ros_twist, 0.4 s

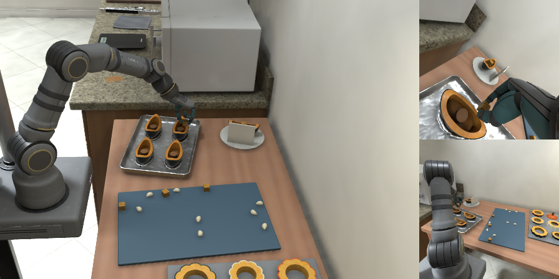R 485 275 936, 0 0 -100, 99 -16 0, 6, tips 14 25 104, 14 51 106, 6 37 57. Base. Camera 412 -975 1746, 10 81 -58, 99 -9 5

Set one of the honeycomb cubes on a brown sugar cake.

twist: {linear: {x: -0.022, y: 0.034, z: -0.047}, angular: {x: -0.01, y: -0.01, z: -0.04}}
gripper: {position: 0.000}
thumb: {thumb_x: 0.000, thumb_y: 0.000, thumb_z: 0.000}
index: {index_x: 0.000, index_y: 0.000, index_z: 0.000}
middle: {middle_x: 0.000, middle_y: 0.000, middle_z: 0.000}
cmd_vel: {linear: {x: 0.000, y: 0.000}, angular: {z: 0.000}}
